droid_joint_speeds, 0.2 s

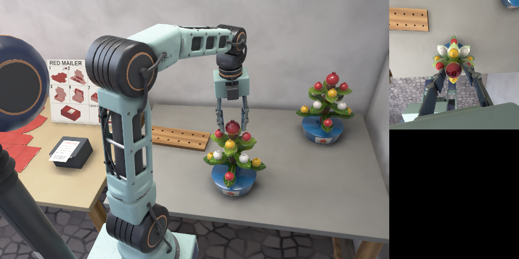R joints 17 7 -7 104 1 68 -36, 416 -170 282, 1 -1 -100, 21 -98 1, 54. Torso joints 287. Base. Camera -312 -261 890, 73 22 -64, 20 -97 -10

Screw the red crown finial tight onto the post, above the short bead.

[0.11, 0.03, 0.14, -0.03, -0.04, 0.03, -2.02, 0.61, 0.000, 0.000, 0.000, 0.00]
